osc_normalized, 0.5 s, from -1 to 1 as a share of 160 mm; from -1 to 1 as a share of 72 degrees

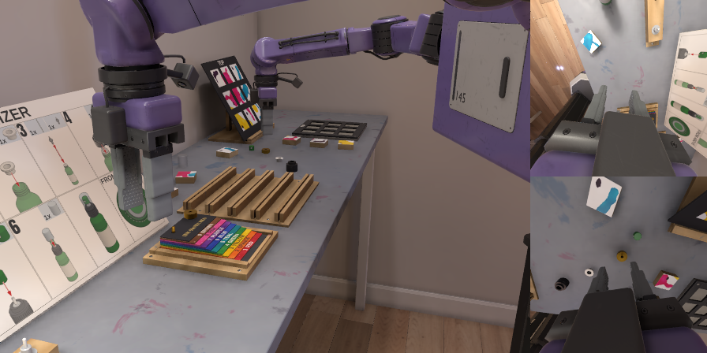R 388 -676 936, 0 1 -100, -2 -100 -1, 42. L 629 200 1062, 0 0 -100, 69 -72 0, 42. Base. Camera 553 752 1273, -11 -94 -32, -99 11 -1

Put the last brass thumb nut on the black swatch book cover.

[-0.002, -0.016, -0.110, 0.000, 0.000, 0.000, 0.10, 0.000, 0.000, 0.000, 0.000, 0.000, 0.000, 0.11, 0.000, 0.000, 0.000]
